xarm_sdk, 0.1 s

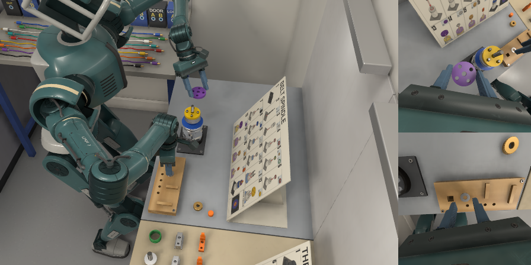R 333 -183 64, 0 0 -100, 18 -98 0, 37. L 395 87 170, 34 -36 -87, -73 -68 0, 55. Base. Camera 517 -911 1103, -8 65 -76, 99 13 1
right.set_servo_cartesian([332.7, -182.8, 63.7, 179.8, 0.2, 10.3])
right.set_gripper_position(288)
left.set_servo_cartesian([395.3, 86.8, 169.7, -179.7, -29.8, -47.0])
left.set_gripper_position(422)
base.move(0.0, 0.0, 0.0)

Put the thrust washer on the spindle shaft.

right.set_servo_cartesian([332.6, -182.9, 63.6, 179.8, 0.2, 10.3])
left.set_servo_cartesian([375.9, 48.8, 199.6, -179.7, -30.3, -44.6])
left.set_gripper_position(339)
base.move(-0.2, 0.0, 0.0)
